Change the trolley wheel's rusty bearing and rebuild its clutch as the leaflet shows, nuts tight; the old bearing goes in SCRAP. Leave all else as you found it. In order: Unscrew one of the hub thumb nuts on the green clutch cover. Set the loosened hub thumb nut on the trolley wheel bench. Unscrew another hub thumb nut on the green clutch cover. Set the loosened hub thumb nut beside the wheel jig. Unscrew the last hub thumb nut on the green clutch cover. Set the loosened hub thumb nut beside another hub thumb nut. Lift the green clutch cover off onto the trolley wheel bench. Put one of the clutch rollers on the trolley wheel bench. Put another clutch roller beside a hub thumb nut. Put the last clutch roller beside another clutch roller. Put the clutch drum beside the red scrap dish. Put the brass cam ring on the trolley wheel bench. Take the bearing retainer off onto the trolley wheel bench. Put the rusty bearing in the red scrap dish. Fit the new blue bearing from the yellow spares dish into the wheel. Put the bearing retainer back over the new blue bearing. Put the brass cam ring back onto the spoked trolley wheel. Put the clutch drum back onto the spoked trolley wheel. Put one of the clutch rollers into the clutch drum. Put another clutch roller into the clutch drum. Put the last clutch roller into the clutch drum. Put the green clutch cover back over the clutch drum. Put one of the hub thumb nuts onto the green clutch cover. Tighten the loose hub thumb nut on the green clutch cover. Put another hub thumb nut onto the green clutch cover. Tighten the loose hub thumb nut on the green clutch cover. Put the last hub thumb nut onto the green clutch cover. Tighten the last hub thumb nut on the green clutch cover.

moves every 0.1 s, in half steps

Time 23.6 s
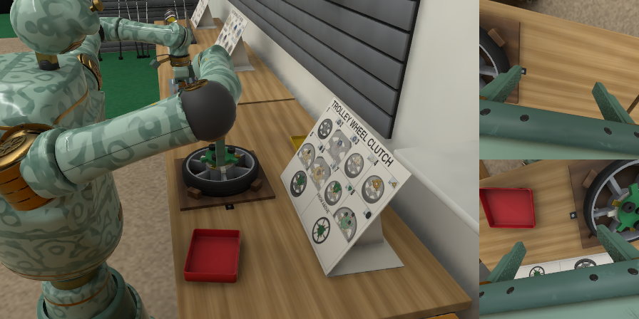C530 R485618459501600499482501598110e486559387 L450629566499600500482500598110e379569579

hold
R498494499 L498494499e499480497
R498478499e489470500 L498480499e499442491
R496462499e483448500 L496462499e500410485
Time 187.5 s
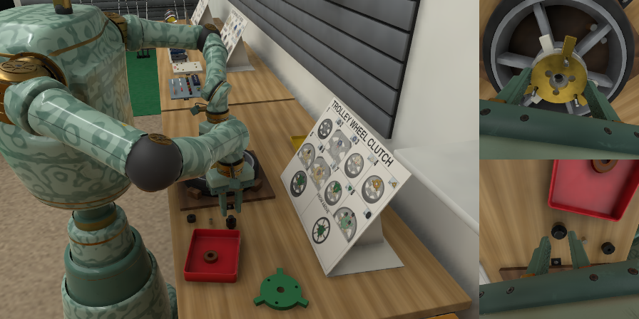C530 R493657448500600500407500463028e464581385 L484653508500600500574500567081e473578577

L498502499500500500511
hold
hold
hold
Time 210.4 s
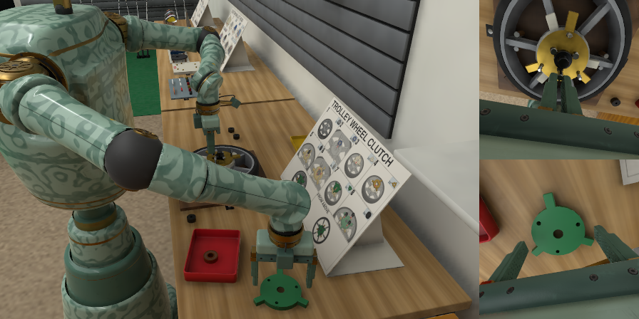C530 R522662395500600500600500493103e459574376 L477646507500600500520500402008e472580578

L500512500
L502514501
L502516501
L502514501
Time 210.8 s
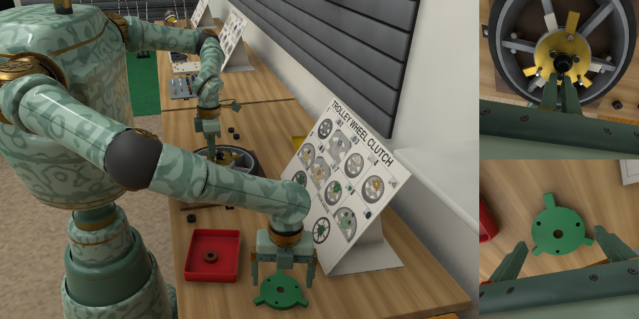C530 R522662395500600500600500493103e460574376 L478649507500600500520500402008e472582578

L500512500
L499512502
hold
L499504502
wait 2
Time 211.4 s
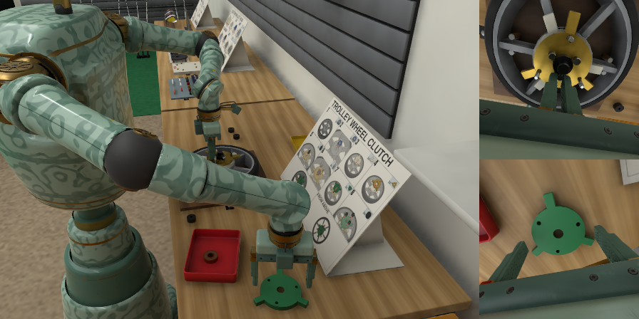C530 R522662395500600500600500493103e459574376 L478651507500600500520500402008e472583578

L499504502500500500510
L499504502500500500508
hold
L498498499
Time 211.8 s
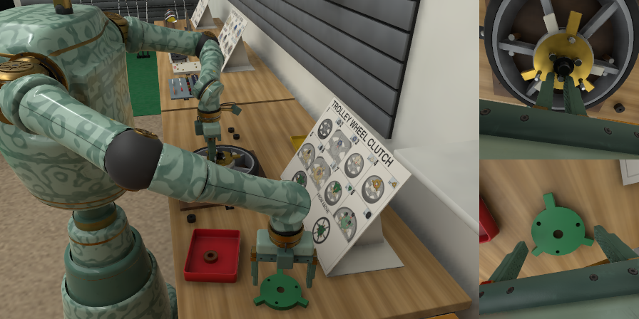C530 R522662395500600500600500493103e460574376 L478652507500600500520500402016e471584578

hold
hold
hold
R497516501
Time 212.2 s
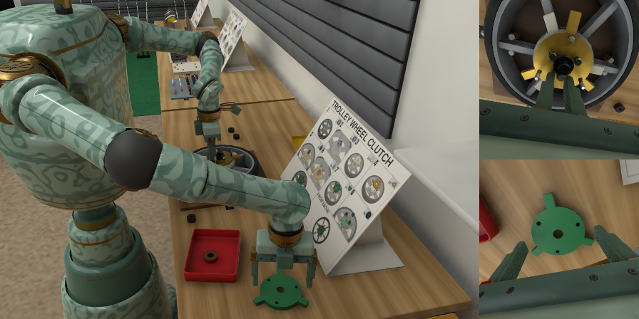C530 R522662395500600500600500493103e460574376 L478652507500600500520500402016e472584578

R496530500
R497532501
R500524500
R498514499
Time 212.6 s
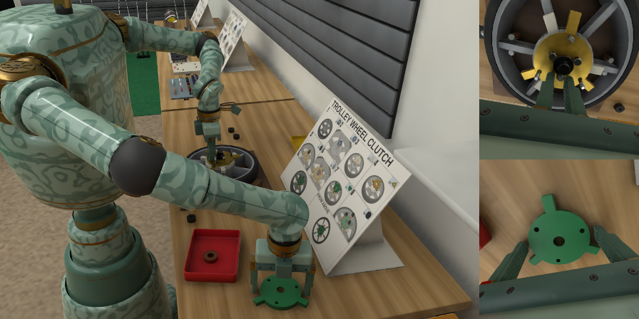C530 R521669395500600500600500493103e460578378 L478652507500600500520500402016e472584578

hold
hold
R500498500500500500460
R500498500500500500460
R499498502500500500460
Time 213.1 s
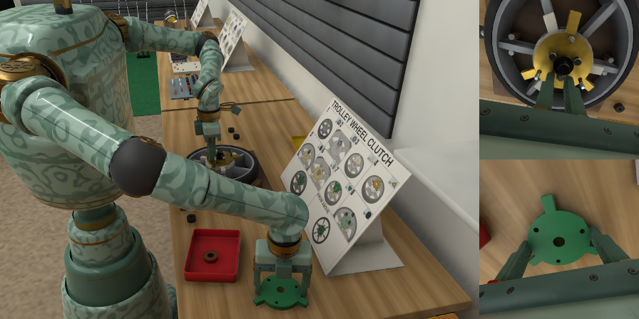C530 R521669395500600500600500493089e460579378 L478651507500600500520500402016e472584578

R500498500500500500490
R500498500500500500490
R498500499500500500490
hold
hold
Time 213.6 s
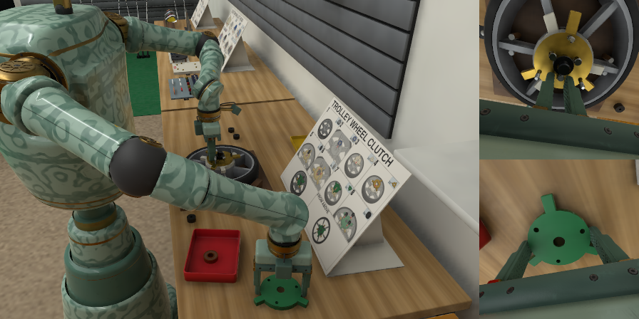C530 R521669395500600500600500493089e460579378 L478651507500600500520500402016e472584578

hold
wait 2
R499488502 L500474500
R499474502 L500450506500494500500
R499436508 L503448536500466500500
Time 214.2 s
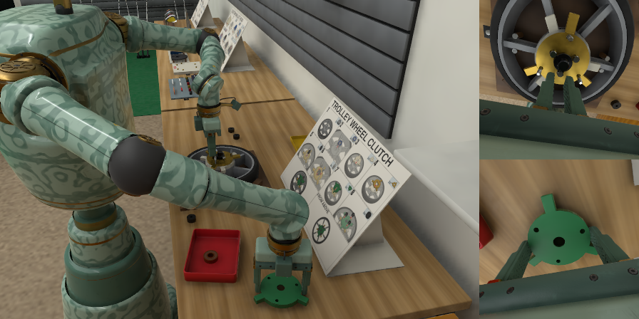C530 R521667395500600500600500493089e460577377 L478648507500600500521500402016e472580579

R493406523 L507460569500436500500
R481408559 L511478601499420502500
R468430597 L515496620499414502504
R459458619 L516510627499414502500
